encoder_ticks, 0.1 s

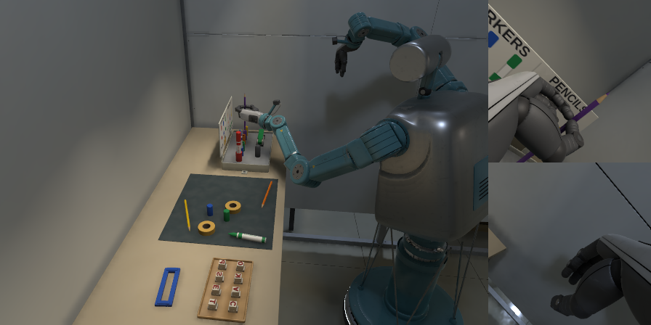R joints 143 11 -86 85 89 -115 102, 521 -60 361, 0 0 -100, 81 -58 0, 29, tips 15 25 125, 21 69 125, 4 69 125. L joints 60 12 -27 75 -38 -39 152, 815 210 189, 90 -42 5, -42 -91 1, 0, tips 18 -37 106, 19 -54 108, 6 -44 65. Torso joints 158. Base. Camera -389 1133 776, 69 -53 -50, -61 -79 -1
3678,2175,1073,3016,3062,735,3213,29,15,25,125,21,69,125,4,69,125,2728,2190,1738,2900,1618,1602,3777,0,18,-37,106,19,-54,108,6,-44,65,158,0,0,2048

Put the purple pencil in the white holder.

3678,2175,1073,3016,3063,735,3213,29,15,25,125,21,70,125,4,69,125,2723,2186,1740,2895,1608,1608,3783,0,18,-40,105,20,-51,106,6,-44,65,158,0,0,2048
